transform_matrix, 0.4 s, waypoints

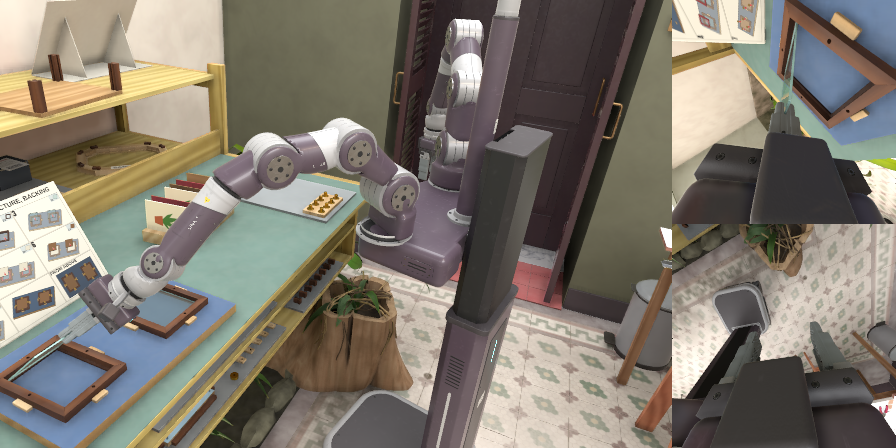R 224 -401 172, 1 -1 -100, -1 -100 1, 71. L 391 762 139, 50 61 -61, -70 -13 -71, 2. Base. Camera -408 1107 786, 49 -74 -46, -82 -57 6
right matrix: 1.000 -0.008 0.005 0.224 -0.008 -1.000 -0.009 -0.401 0.005 0.009 -1.000 0.172; gripper: 0.071
left matrix: 0.511 -0.696 0.505 0.391 -0.780 -0.128 0.613 0.762 -0.362 -0.707 -0.608 0.139; gripper: 0.002
base: 0.000 0.000 0.000

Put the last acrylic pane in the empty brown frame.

right matrix: 1.000 -0.008 0.006 0.224 -0.008 -1.000 -0.009 -0.401 0.006 0.009 -1.000 0.172
left matrix: 0.509 -0.700 0.501 0.392 -0.780 -0.129 0.612 0.762 -0.364 -0.702 -0.612 0.138; gripper: 0.030
